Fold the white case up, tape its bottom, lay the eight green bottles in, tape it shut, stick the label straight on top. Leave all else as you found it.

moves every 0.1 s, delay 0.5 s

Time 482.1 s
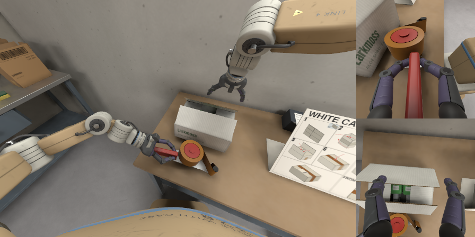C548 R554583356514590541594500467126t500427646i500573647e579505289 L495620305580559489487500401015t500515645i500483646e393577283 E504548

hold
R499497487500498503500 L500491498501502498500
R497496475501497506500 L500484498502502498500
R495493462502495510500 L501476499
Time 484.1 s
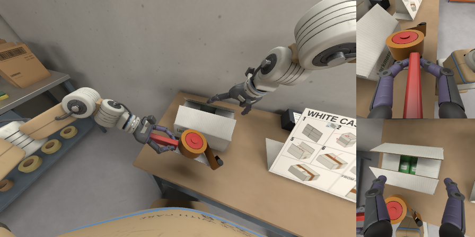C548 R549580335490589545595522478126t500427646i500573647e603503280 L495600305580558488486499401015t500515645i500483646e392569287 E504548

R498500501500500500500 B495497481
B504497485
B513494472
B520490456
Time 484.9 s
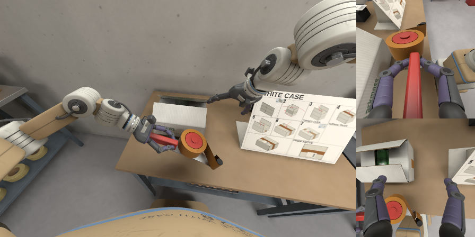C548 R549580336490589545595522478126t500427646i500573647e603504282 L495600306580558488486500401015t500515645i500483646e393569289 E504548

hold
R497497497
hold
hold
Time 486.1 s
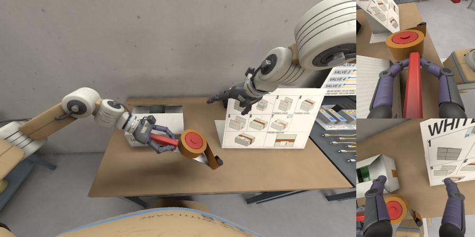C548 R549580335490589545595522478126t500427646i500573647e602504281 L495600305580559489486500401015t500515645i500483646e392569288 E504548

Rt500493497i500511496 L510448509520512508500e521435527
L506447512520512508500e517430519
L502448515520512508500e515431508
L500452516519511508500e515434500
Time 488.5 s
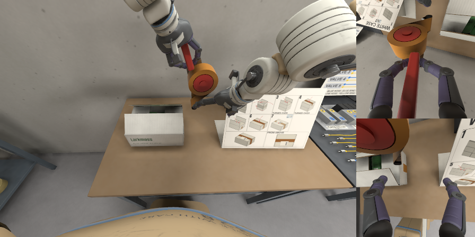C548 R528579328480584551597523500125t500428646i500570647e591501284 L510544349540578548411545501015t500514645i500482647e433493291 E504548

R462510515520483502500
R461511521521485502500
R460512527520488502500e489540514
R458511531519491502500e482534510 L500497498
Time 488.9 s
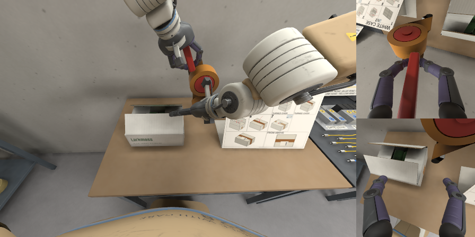C548 R508580325464572559593520532125t500428646i500570647e580504289 L511545350541577549411546502015t500514645i500482647e433494292 E504548

R456510532516494501500e474531507
R456508530513496501500e466526504
R462506524508498501500 L499498498500500500500
R472503517
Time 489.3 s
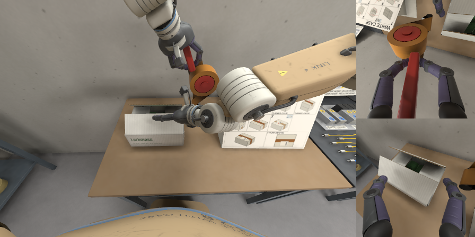C548 R490585334449554567583510555126t500428646i500570647e574518295 L511545350541577548411546502015t500514645i500482647e433494292 E504548

R485501509
R497499503 L501497498
hold
hold
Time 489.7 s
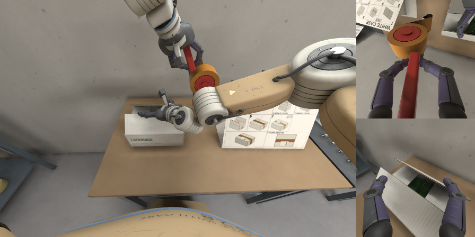C548 R472589346445542572579500561126t500428646i500570647e561528296 L511545349541577548411546502015t500514645i500482647e433494292 E504548

hold
hold
R501498500
hold
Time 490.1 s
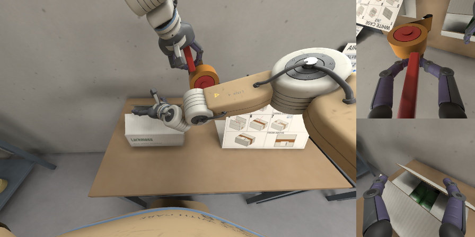C548 R468589348444541572579500561126t500428646i500570647e557530296 L511545349541577548411546502015t500514645i500482647e434493292 E504548

R501498500
hold
hold
hold
R500511499501501501500 L500507496500501499500t500473485i500546467
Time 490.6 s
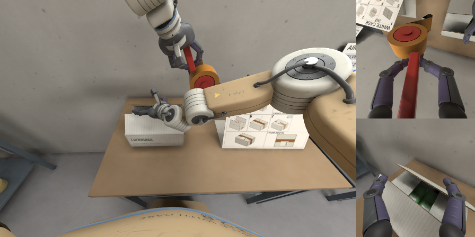C548 R468589349444541572579500561126t500428646i500570647e558530296 L511545349541577548411546502015t500514645i500482647e434493292 E504548

R500523500502501502500 L500518495t500471484i500547465
R500529499502500502500 L500524496i500548465
R501528497503500502500 L501524498
R501528495e497526499 L500524498
R501527494502500501500e497530499 L500525498
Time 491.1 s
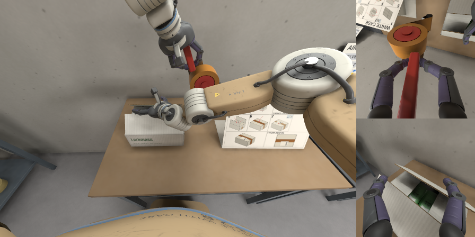C548 R468589349444541572579500561126t500428646i500570647e557531296 L511545349541577548411546502015t500514645i500483647e433494292 E504548

R501524495502500501500e496525498 L500525498
R501518496 L500525499
R501514496 L500524498
R501511496500499500500 L499524498
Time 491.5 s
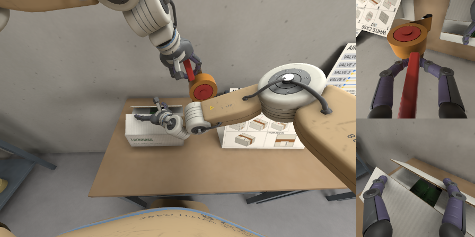C548 R468601349444537574580500560126t500428646i500571647e555540296 L511555349541577548411546502015t500514645i500483647e431500296 E504548

R501509497i500501500 L492523498
R501508498 L485522499
R500509498 L483517499500500500500
R501511498 L486512498499500503500
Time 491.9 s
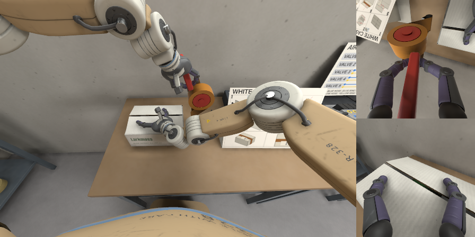C548 R468609348444534575580500560126t500429646i500571647e553546295 L511566349541577548411546502015t500514645i500483647e431505300 E504548

R501511498t500499499 L490505499499500509500e511492498
R502511498 L493500500500500515500
L498497500500500518500
R503511498t500499500 L500497499500500520500
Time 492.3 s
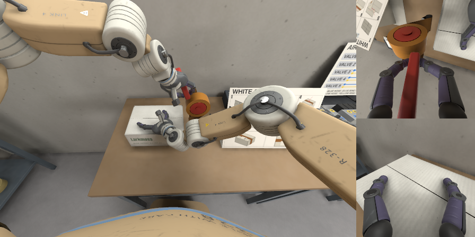C548 R468610348444533576580500560125t500429646i500571647e552548295 L507577349541577548411546502015t500514645i500483647e426511302 E504548

Rt500499500 L501496499500499522500t500468482i500545467
L500495499500499521500t500467480i500543469
L500489499500499513500t500466480i500542471
R502511497i500503499 L498483499
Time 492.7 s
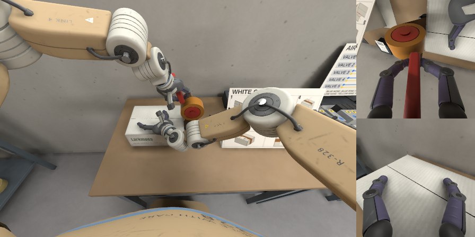C548 R468611349444532576580500560125t500429646i500571647e552549295 L503580349529583547405532502015t500516646i500484646e434508301 E504548

L495479499500500503500
Rt500501501 L495480499t500465479i500541472
Ri500504498 L496486499
Ri500505498
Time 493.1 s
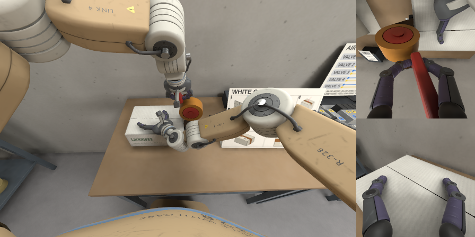C548 R468611349444532577581500559125t500427645i500569647e551549295 L503579349506588547400506502016t500519647i500486644e451504296 E504548

Rt500501500
hold
Rt500502500i500506498 L496496499
L496491499501500501500t500464478i500541473
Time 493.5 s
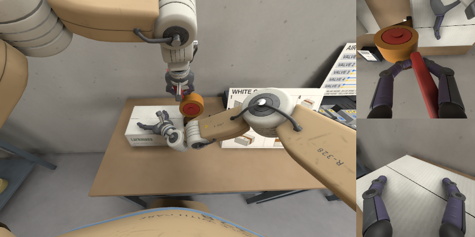C548 R468611349444532576581500559125t500428646i500569647e552548295 L503572349505588546400505502016t500519647i500486644e452501294 E504548

L496486499501500498500
L494486499500500492500
R502511497t500502501i500506499 L492488499500500486500e460497507
R501510497 L489489499500500482500e449501508
R501509497 L487489499500500481500e444507507
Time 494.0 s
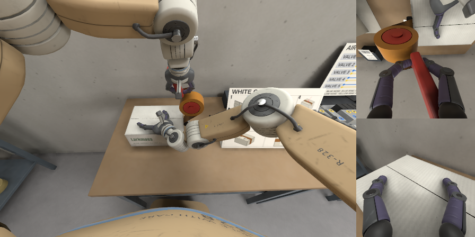C548 R468611349443532576580500560125t500428646i500570647e552548295 L503571349506588547400505502016t500518647i500486644e451501294 E504548

R501508498i500506498 L480491499500501480500e437514506
R501506498 L474495499501501481500i500544470e435518502
R501504498 L471500498501500487500t500469482i500546469e447516497
R501502498t500499500 L473504497500500495500
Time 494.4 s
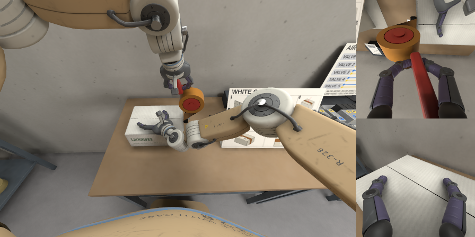C548 R468611349443532576580500560125t500429646i500571647e552548295 L501567349519586547402521502015t500517646i500486644e436499297 E504548

R502499498 L480504497499500501500i500547467
R502496496i500504498 L485503498499500504500
R502495489i500501499 L489501498
R503494481i500498500 L490500497
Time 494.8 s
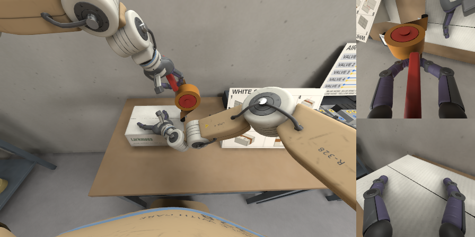C548 R468611348443533575580500560125t500430646i500572647e553548295 L493564349541578548411546502015t500514644i500483647e412505297 E504548

R504495474i500496501 L490499497
R505497469 L489499498
R505499467i500497501 L489499499
R504499468 L488499499
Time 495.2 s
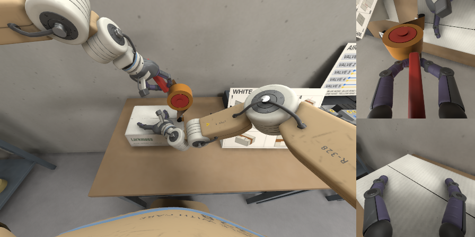C548 R469610347443534575580500561126t500429647i500576645e554546295 L485566348541578548411545502015t500515645i500483646e406506295 E504548

R504501472 L485499498
R503503478 L482499498
R502504486 L478499498
R501505493 L475499498t500468481i500545469
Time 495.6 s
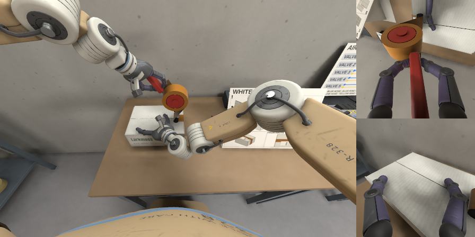C548 R470609336443534575580500561126t500429646i500572646e554544296 L480566348541578548411545502015t500515645i500484646e402507293 E504548

L471499499e479504488
Re501505500 L468499499e477505485
L467500498e478507485
L466499498e478508484
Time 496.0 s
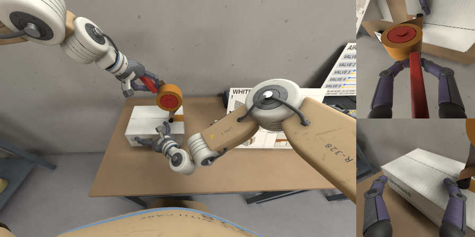C548 R471610326443534575579500561126t500429646i500571646e552544295 L473566348540578548411545502015t500515645i500484646e395509290 E504548

L466499498e479508483
L465499499
L466499498
Ri500500501 L466498499
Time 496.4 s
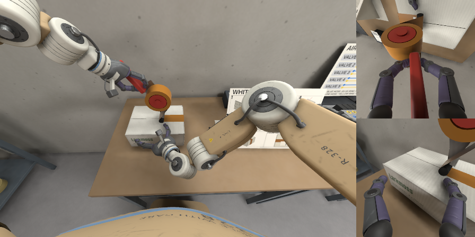C548 R471611325443534575580499560126t500429646i500571646e552545295 L460566348541578548411545502015t500515645i500484646e385512284 E504548

R501501498 L468499498
R502502499 L470499498
R502503499 L474499499
R502504499 L478499499
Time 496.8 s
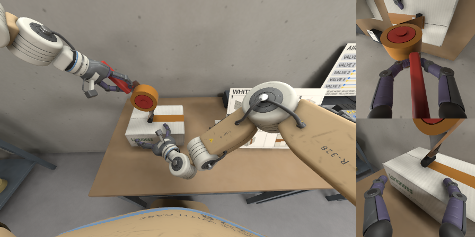C548 R471611325443534575580498561126t500429646i500571646e552545295 L445566348541578548411545502015t500515645i500484646e376515276 E504548

R501504499 L482499499
R501505499 L484499499500500500500
R501506499 L484499499501500496500
L483501499501500491500
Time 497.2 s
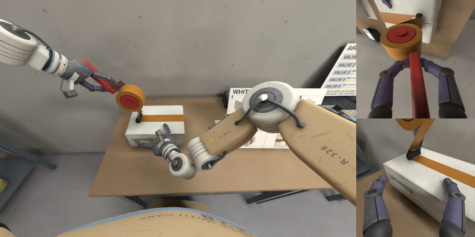C548 R472611325443534575580498561126t500429646i500571647e552545295 L432566347541578548411545502015t500515645i500484646e371519270 E504548

R501506499i500500499 L479501499500500486500
R502507499 L477501499500500482500t500470482i500547467
R502507499 L473508499501500480500
R502508499i500499500 L471517499501500479500
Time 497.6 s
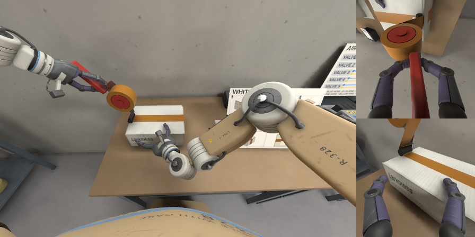C548 R472612325444533576580497560126t500429646i500571647e551545295 L424566348542578547411546502015t500515645i500484646e368522267 E504548

R502508499 L475524499501500479500
R503509499 L481528499501499480500t500472484i500548465
R503509499i500498501 L487526499501499480500
L491521499501499479500
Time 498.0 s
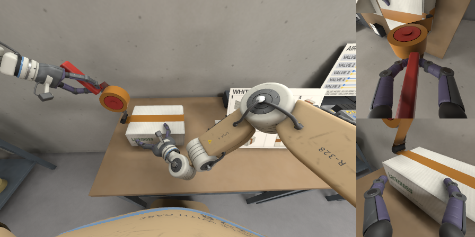C548 R472612326444533576580495560126t500429646i500571646e551545295 L415568347557567547423564502015t500513644i500482647e363530259 E504548

R502509499 L495513500501500479500
Ri500498502 L496509501501500479500
L499505503501500481500
R501509499 L502503504501500484500t500474486
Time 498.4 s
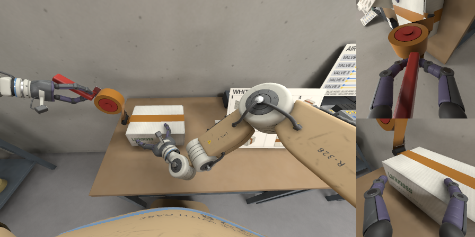C548 R472612326444532577579493560126t500429646i500572646e550545295 L405579348574547548445583502015t500513644i500482647e362537255 E504548

R500509499 L504501504501500486500
L504500503500499488500t500476489i500550463
Ri500496502 L504499502500499491500
hold
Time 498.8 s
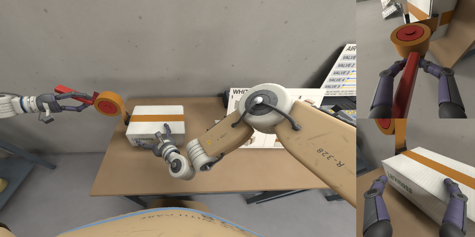C548 R472612326445532577579493560126t500429646i500572646e550545295 L402585349584525548470595503014t500512643i500481648e363544259 E504548

Ri500495502 Lt500478490i500551462
Ri500494502 L506495501
hold
R500508499i500494502
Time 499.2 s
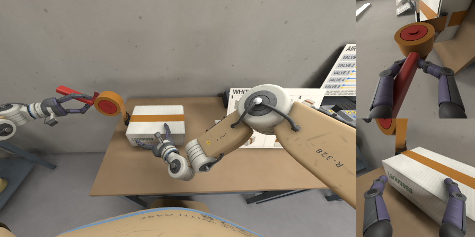C548 R472613326445532577580492560126t500429646i500573646e550546295 L402587350587511549485599503014t500510642i500479649e366553263 E504548

Ri500494502 L506497501i500551460
R500508499i500493502 L506501503
L506505504
Ri500491503 L506509503t500479491
L506511501
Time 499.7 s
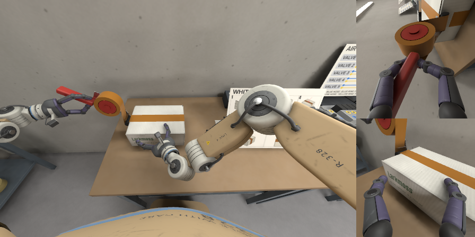C548 R472613326445532577580492560126t500429646i500573646e550546295 L402587350587510549486599503014t500510642i500479649e366553263 E504548

L505511501e511520508
Ri500490504 L507508502501500498500e508515508
L515497502501500504500
Ri500489504 L520485502500500510500t500479492i500552459
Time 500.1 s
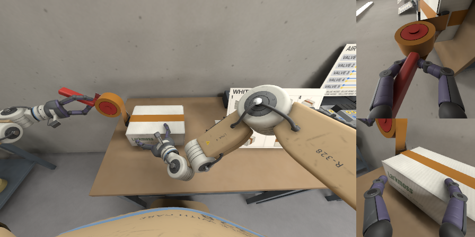C548 R471613326445532577580492560126t500429646i500573645e550546295 L402590351587510549486599503014t500510642i500479649e368556264 E504548

Ri500488504 L522479500500499513500
L523481498499499514500
Ri500488504 L523484497499500514500
R501509499i500488504 L522485497499500515500
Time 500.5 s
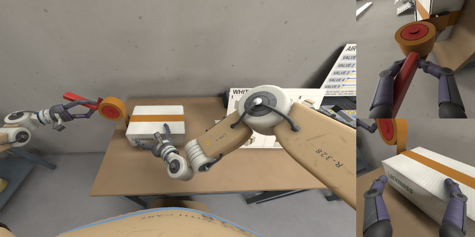C548 R471612326446532577580492560126t500429646i500574646e550546295 L403595351587513548483598504015t500511642i500480649e369557266 E504548

R502509499 L515488496499500514500
Ri500487504 L508493494499500513500
R502507499 L500496494499501512500i500551458
R502505499 L492499495499501511500t500476489
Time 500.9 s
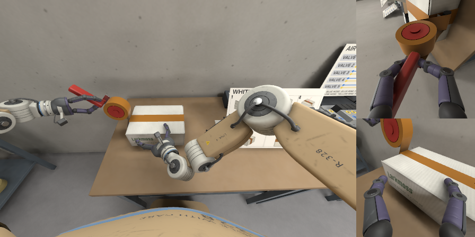C548 R471612326446532577580493559126t500429646i500573646e550546295 L411589351581533549461592503015t500512643i500480649e364540261 E504548

R502503498 L484496497500500510500t500474487i500550458
R501502498 L479491499500500509500t500471485i500548460
R500500498 L478479499500500506500
R500499498i500491502 L481466499i500545463
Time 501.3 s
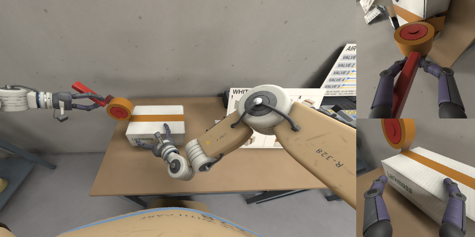C548 R472612326445532577580492560126t500429646i500571647e550546295 L413587349572550548442581503015t500514645i500482648e363535258 E504548

R500498498 L485456498500500501500
Ri500492502 L490453498500500501500
Ri500493502 L494462498
Ri500494502 L498480499500500500500
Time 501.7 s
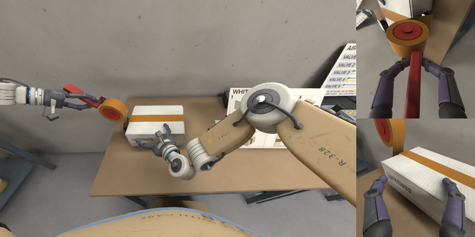C548 R472612326445533576580495560124t500429646i500569647e551545295 L405584348564559548431572503015t500517646i500485645e362533256 E504548

Ri500495502
hold
Ri500495501 L502498498500500499500
Ri500496501
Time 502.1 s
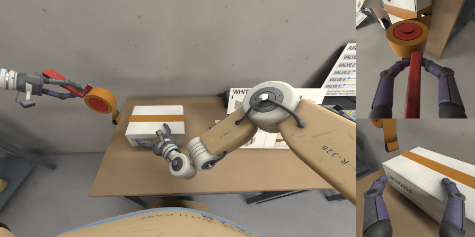C548 R472611325444534576580498560123t500429646i500568648e552544295 L400568347563561548430571503015t500517646i500485645e363529256 E504548

R500499498 L501498496499500499500
R500493498 L502500487496498498500
R502485497i500497501 L503502475493495497500
R506476493i500501500 L505506465489493495500t500469483i500545464
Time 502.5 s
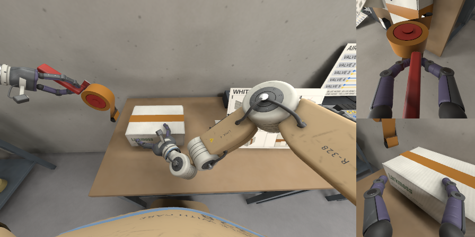C548 R472611325444534575580498560124t500429646i500569648e552544295 L400567348563561548429571503015t500517646i500485645e363528257 E504548

R510471486i500504499 L507509461486492494500
R515471480i500505499 L510513461485491494500
R518475480499501502500i500503499e516490504 L512516463485490493500
R517481492496503506500i500502499e515490503 L514519465485490493500
